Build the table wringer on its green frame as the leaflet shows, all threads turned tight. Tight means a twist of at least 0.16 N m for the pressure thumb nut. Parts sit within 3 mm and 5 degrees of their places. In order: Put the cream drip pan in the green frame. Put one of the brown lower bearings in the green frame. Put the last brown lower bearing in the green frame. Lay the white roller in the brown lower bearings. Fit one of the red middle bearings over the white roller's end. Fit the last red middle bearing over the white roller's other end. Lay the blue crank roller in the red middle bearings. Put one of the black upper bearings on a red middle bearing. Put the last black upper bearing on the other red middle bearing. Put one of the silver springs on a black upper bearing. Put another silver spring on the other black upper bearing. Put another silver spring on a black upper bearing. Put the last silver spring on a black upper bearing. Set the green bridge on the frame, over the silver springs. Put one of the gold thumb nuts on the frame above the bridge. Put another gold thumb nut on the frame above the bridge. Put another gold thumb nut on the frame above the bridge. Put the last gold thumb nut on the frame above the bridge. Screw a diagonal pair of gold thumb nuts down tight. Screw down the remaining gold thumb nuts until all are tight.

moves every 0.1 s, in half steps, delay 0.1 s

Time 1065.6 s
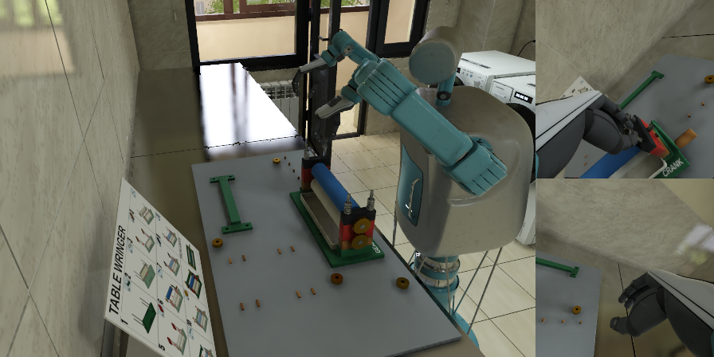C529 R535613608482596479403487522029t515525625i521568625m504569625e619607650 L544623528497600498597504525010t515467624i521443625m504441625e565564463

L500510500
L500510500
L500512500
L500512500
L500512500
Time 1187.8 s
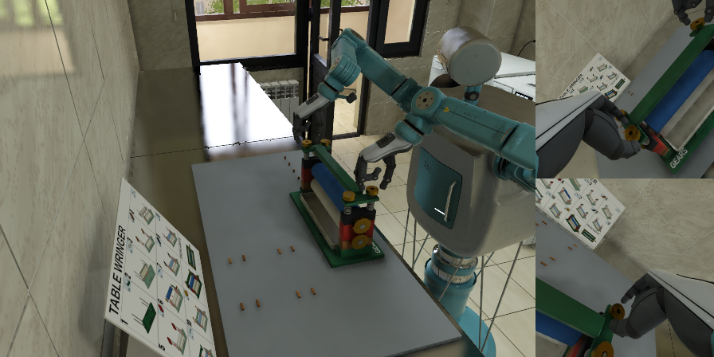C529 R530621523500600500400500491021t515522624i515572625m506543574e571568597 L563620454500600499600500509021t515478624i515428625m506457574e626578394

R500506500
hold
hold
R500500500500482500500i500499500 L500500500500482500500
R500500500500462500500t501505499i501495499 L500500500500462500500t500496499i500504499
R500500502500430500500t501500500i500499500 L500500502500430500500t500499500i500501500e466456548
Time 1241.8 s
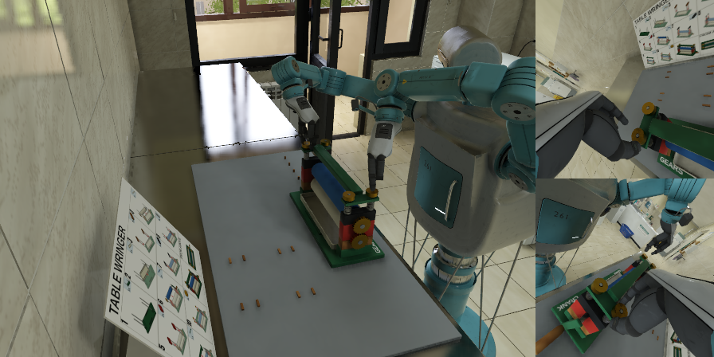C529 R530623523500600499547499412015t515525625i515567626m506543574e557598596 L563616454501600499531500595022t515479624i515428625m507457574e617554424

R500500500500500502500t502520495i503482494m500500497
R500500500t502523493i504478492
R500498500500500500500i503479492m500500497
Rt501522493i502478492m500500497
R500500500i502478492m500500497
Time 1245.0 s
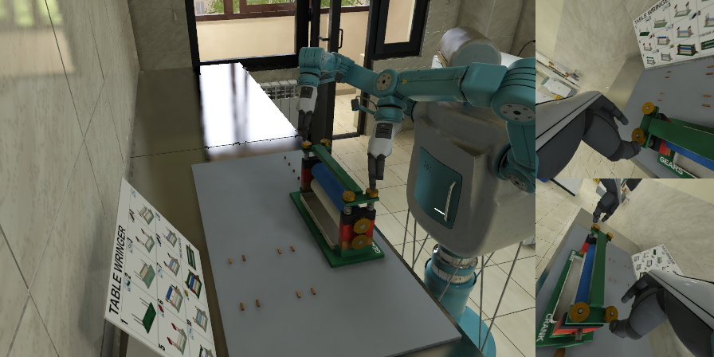C529 R530616524499600499469499405022t515521624i515573625m506543573e565590609 L563616454501600499531500595022t515479624i515428625m507457574e617555424

Rm500500501 L498522500
L498530500
L498532500502500502500
L498524500
L498512500
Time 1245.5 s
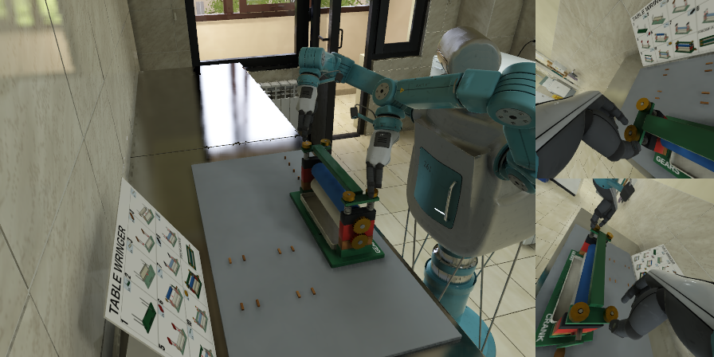C529 R530616524499600499469499405022t515521624i515573625m506543574e565590609 L563622454500600500531500595022t515479624i515428625m507457574e616556424

hold
hold
Lt500495500i500505500
Lt500490500i501510500
Lt500498500i500502500
Lt501488497i502511497m500500499
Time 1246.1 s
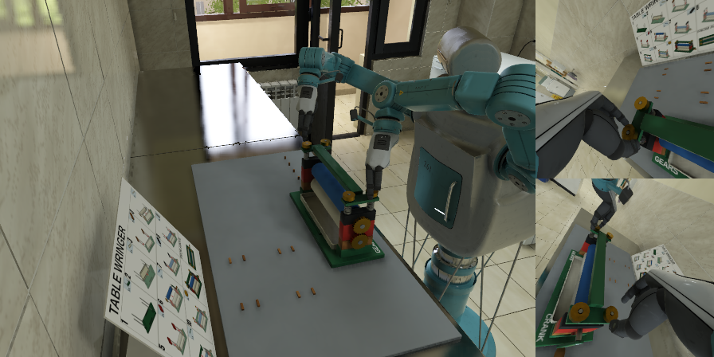C529 R530616524499600499469499405022t515521624i515573625m506543574e565590609 L563623454500600500531500595015t515475624i515432625m507457574e615557423

Lt502477493i503522492m500500497
Lt503469488i504529487
Li504528488m500500497
Lt504469488i503529488m500500497
R500500500 Lm500500497
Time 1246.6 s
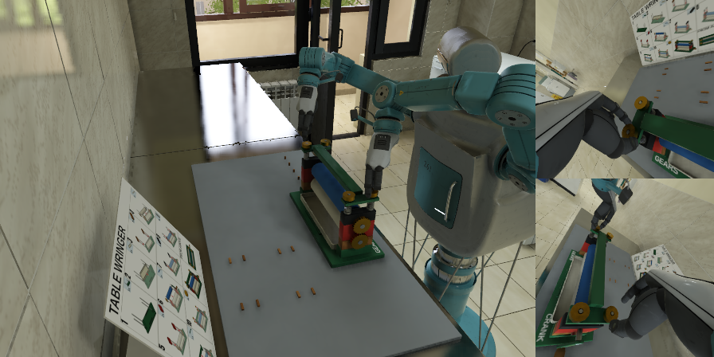C529 R530616524499600499469499405022t515521624i515573625m506543574e565590609 L563623454500600500531500595011t515472624i520436625m507456570e615557423

Lm500500497
hold
L504500500500508500500t507469488i505528488m500500497
L504500500500522500500
L504500500500534500500m500500497
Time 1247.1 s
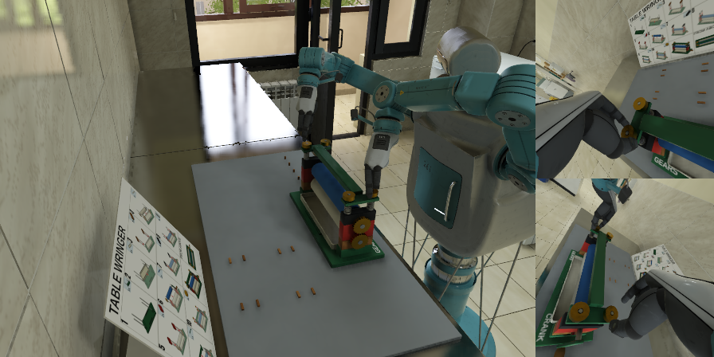C529 R530616524499600499469499405022t515521624i515573625m506543574e565590609 L562623454500600500536500593011t514472624i515436625m507456566e615557423

L504500498500538500500
L502500500500538500500e521502471
L502500500500538498500m500499499
L500500500500538500500
L500500500500538500500t498470488
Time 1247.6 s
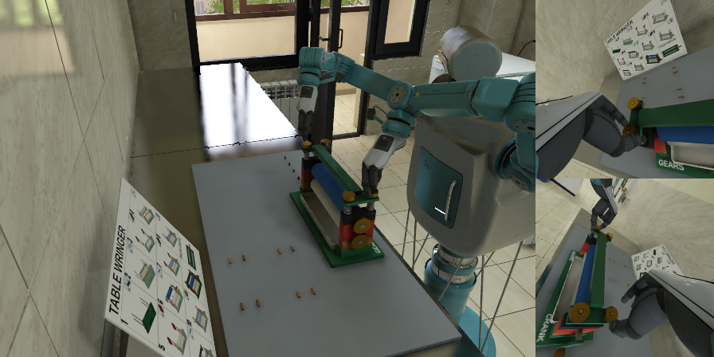C529 R530616524499600499469499405022t515521624i515573625m506543574e565589609 L563623454500600500565500576010t521471624i515436625m507456563e620558416

L498500500500538500500
L498500502500538500500t494471488i506529487
L500500502500534500500
L502500500500524500500
L504500494500514500500
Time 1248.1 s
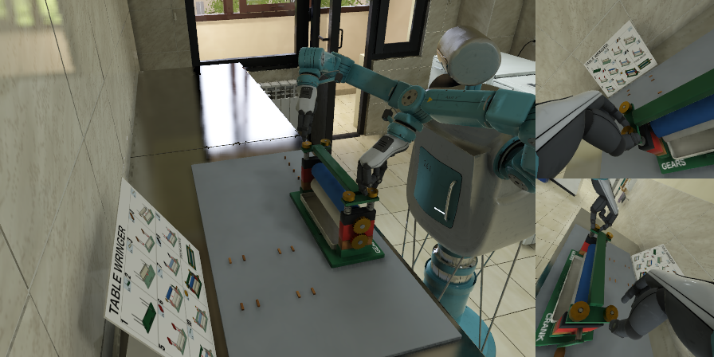C529 R529616524500600499469499405022t515521624i515573625m506543574e565589609 L562623455500600500586500551008t521469623i515437624m507455563e624562407

L504500494500512500500t494473489
L504500494500512498500
L504500494500512498500
L504500492500508500500
Lt492474489i505528487
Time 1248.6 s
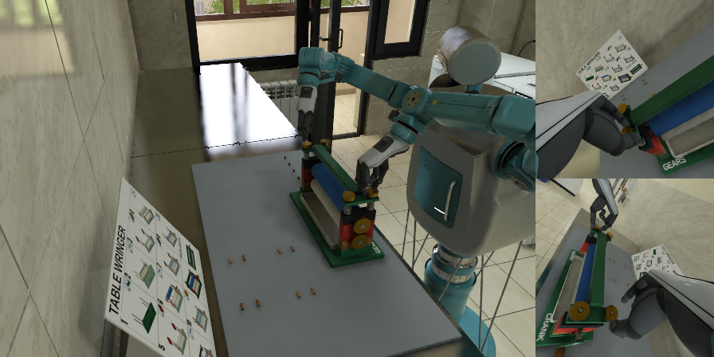C529 R530616524499600499469499405022t515521624i515573625m506543574e565589609 L562623455500600500591500541007t522468623i515437624m507455563e625565404

hold
hold
L507500488500496498500t495487496i501515495
L509500484500492498500t501500500i498500500e510494499
L507500484500490498500t500501500i499499500
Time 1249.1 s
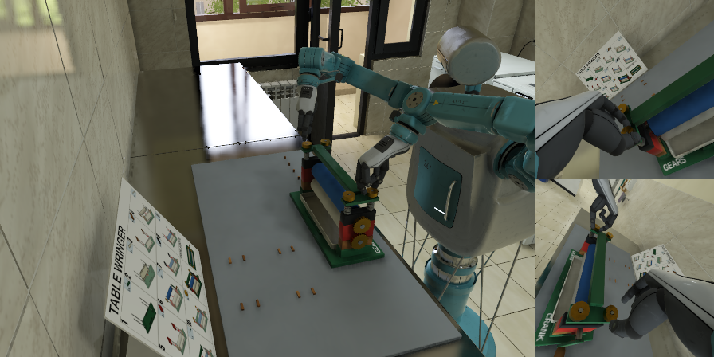C529 R530616524499600499469499405022t515521624i515573625m506543574e565589609 L562623455499600501591500541007t523469623i517437625m507455563e626565403

L507498488498490498500t498501500i499499500
L504494492500492500500t497501500i500499500
L502488496t497500499i500499499
L502470498t494505500i500495500m500501504
L502458498t491506500i499493500m500502507
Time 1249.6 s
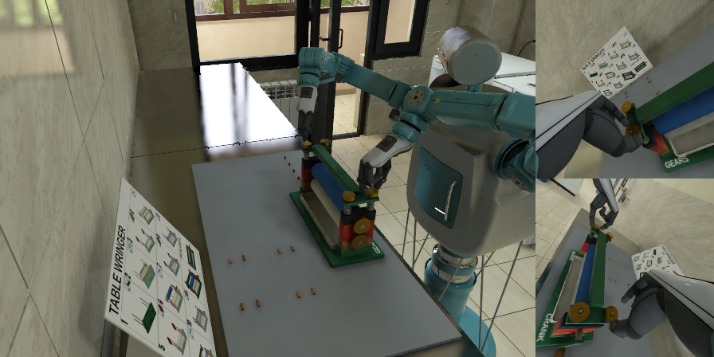C529 R530616524499600499469499405022t515521624i515573625m506543574e565589609 L563621453500600500589500546014t523473624i516433625m507455563e627564404

L500470500t493505501i499496501m500502507e502500500
Lm499500506
Lm499499505
hold
L498500500
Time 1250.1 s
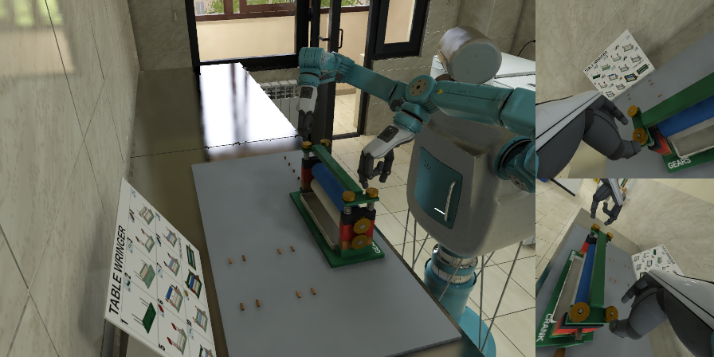C529 R530616524499600499469499405022t515521624i515573625m506543574e565589609 L563616453500600500588500547022t515479625i515427626m506457573e628563404

L484500497500504500500
L466500494498510500500
L449500491498514500500
L441502489500516500500
L447506491500514500500m500500501
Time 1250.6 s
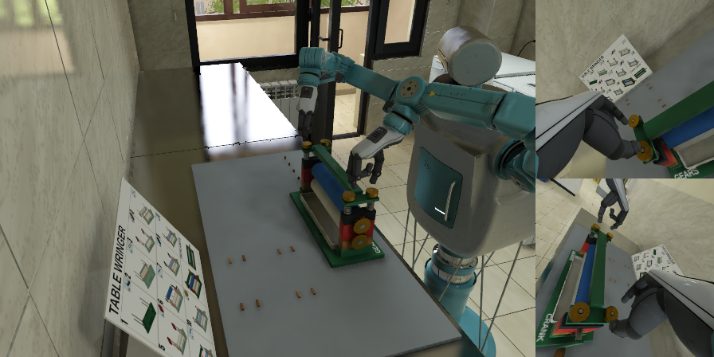C529 R530616524499600499469499405022t515521624i515573625m506543574e565589609 L555616452500600500592500540022t515479625i515427626m506457574e625565404

L462510494500512500500
L480518497
L492524498
L498528498e498504498
L500524500
